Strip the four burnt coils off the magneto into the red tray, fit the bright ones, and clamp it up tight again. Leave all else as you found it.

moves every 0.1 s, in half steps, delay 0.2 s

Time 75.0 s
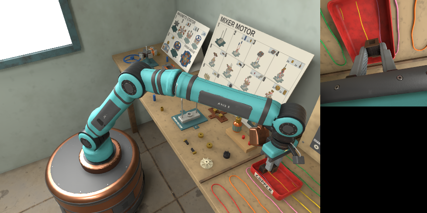C539 R590685383500600500409500458025

hold
R498496504
R498496506
hold
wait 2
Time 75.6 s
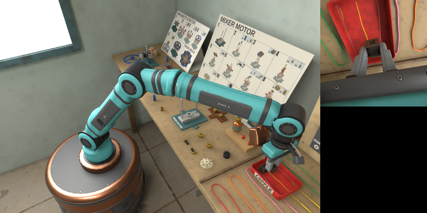C539 R590685383500600500409500458025

R498512502
R496528500
R496544500
R496548500
R498538502
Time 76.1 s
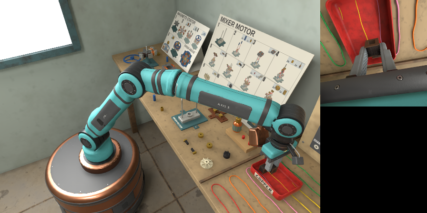C539 R590687383500600500409500458025

R498526502
R498512502
hold
hold
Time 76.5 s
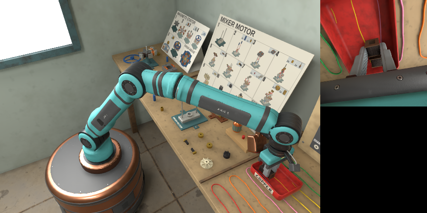C539 R590695383500600500409500458025

R498498502500500500510
hold
hold
hold
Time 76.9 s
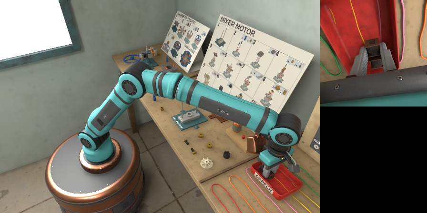C539 R590696383500600500409500458026

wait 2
R498470502
R496440506
R487402524
R473382549
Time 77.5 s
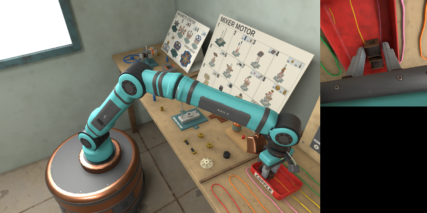C539 R590695383500600500409500458035

R458378577
R446382599
R441394614
R437402620
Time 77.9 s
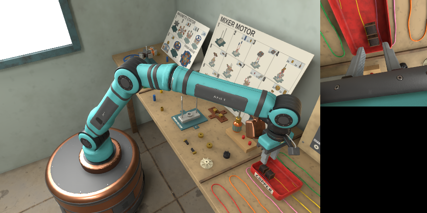C539 R587678389500600500409500458035

R435408622
R433414624
R429422630
R427434634500500500505
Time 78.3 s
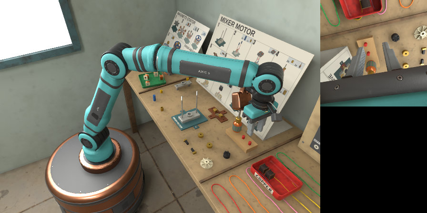C539 R577661409500600500409500458035

R425450640
R424464642
R424478644
R422488644
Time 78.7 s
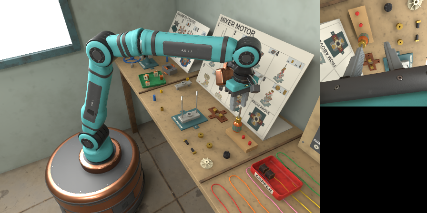C539 R565649431500600499409500458040

R422496646
R422498646
R422498646
R422498644
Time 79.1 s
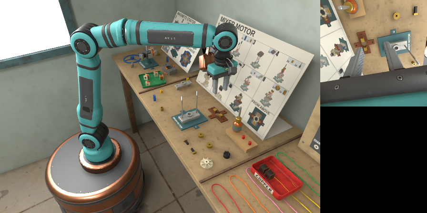C539 R552647456500600499409500458040

R422498644
R424498644
R424500646
R424502646
